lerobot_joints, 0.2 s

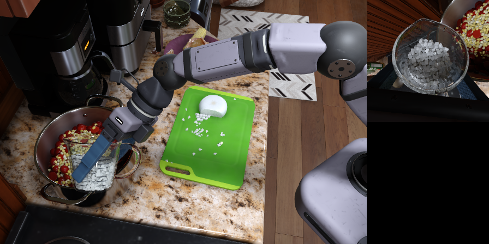R joints -42 33 86 57 40 165, 416 520 214, 1 74 -68, 32 -64 -69, 103. Torso joints 879. Camera -17 589 910, 49 -35 -80, -57 -82 0
{"j1.pos": -42.2, "j2.pos": 32.9, "j3.pos": 85.7, "j4.pos": 56.7, "j5.pos": 39.9, "j6.pos": 165.3, "grip.pos": 81, "t1.pos": 878.8}

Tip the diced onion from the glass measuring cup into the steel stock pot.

{"j1.pos": -41.8, "j2.pos": 33.5, "j3.pos": 84.8, "j4.pos": 57.4, "j5.pos": 40.8, "j6.pos": 164.5, "grip.pos": 73, "t1.pos": 879.1}
